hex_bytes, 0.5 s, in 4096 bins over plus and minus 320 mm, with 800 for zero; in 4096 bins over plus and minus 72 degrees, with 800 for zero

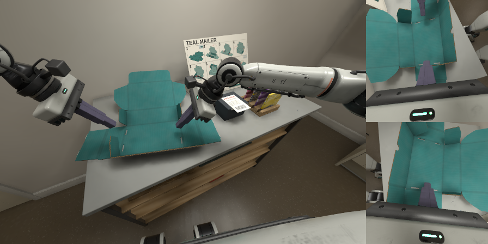R -13 358 332, -52 85 7, -12 -15 98, 0. L -248 304 286, 37 90 22, 20 16 -97, 0. Base. Head -10 46. Camera 419, 0 72 70, 100 0 0

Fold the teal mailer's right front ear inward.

5D26AF6B97F979B7F9FFF8B47CFA5E800800800FFA800800800800800
